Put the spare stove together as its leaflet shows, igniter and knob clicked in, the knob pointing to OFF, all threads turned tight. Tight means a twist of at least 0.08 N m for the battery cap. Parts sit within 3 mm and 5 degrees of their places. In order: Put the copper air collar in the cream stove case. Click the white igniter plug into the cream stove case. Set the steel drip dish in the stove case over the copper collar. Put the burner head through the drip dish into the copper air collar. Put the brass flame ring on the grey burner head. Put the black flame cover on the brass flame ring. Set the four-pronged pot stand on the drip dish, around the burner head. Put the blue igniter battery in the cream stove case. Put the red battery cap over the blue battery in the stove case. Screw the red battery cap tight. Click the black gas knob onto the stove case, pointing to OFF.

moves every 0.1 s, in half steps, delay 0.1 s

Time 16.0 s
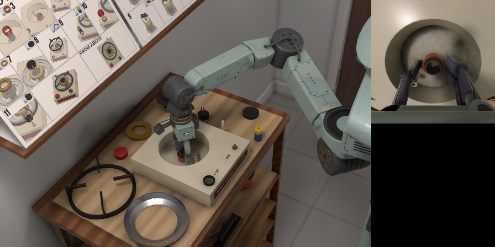C544 R478781509500600500470500596059e556721555

R500474500
R504460502500500500493
R508454509
R520452522500502500482
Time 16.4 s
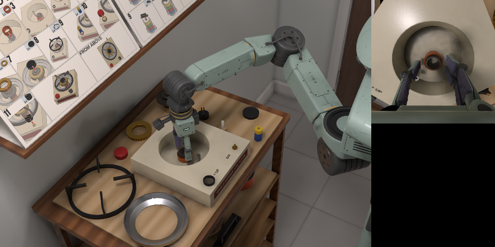C544 R479775509500600500470500596056e557719554

R540452540
R558462559502502499481
R570476573502504499500
R573492578499504498490
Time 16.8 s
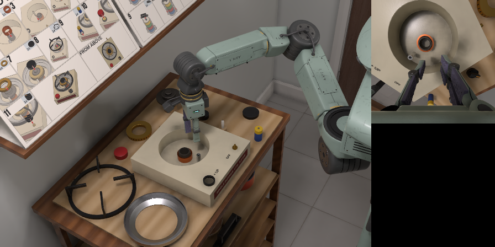C544 R490766521500600501472499596029e572716557

R577500580
R575508577499502498500
R568520570500504500500
R551524552
